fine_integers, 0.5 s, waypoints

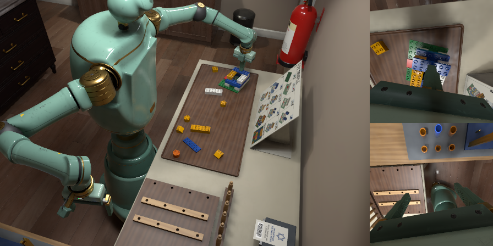R 158 -562 225, 0 0 -100, -99 -17 0, 110. L 492 530 93, 0 1 -100, 95 -32 0, 0. Base. Camera 546 -927 1091, -18 68 -72, 96 28 2
15765,-56234,22529,-24032,20204,-49,11000,49234,53036,9314,-25411,-18316,-66,0,0,0,0

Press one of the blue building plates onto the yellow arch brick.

15768,-56241,22519,-24033,20204,-49,11000,49186,53022,9924,-25407,-18308,-56,0,-1,0,1
